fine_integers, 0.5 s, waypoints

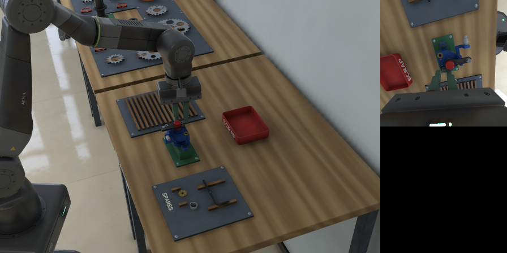R 507 219 85, 0 0 -100, -96 -28 0, 15. Base. Camera 662 -853 941, -9 77 -63, 100 8 -5
50737,21913,8480,25105,-18844,26,1474,0,0,0

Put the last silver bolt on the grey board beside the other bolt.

51416,21770,8439,11565,-29169,69,1474,-6,48,4
